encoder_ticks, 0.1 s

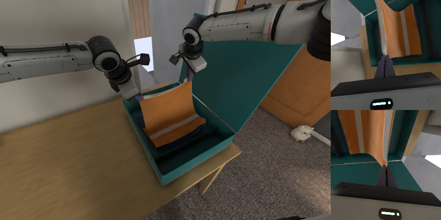R joints 111 23 -124 66 93 -63 -61, 688 -243 996, 42 -18 -89, 89 28 36, 3. L joints 102 19 -103 86 82 -59 -4, 597 2 988, 43 -23 -87, -89 -29 -36, 4. Torso joints 369. Base. Head -11 45. Camera 150 -16 1341, 70 -14 -70, -20 -98 0
3314,2306,633,2802,3111,1329,1350,3,3212,2263,873,3030,2984,1373,2004,4,369,0,0,2048,1917,2556

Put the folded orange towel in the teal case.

3293,2315,646,2817,3073,1338,1375,4,3199,2260,862,3033,2959,1386,2019,4,370,0,0,2048,1916,2557
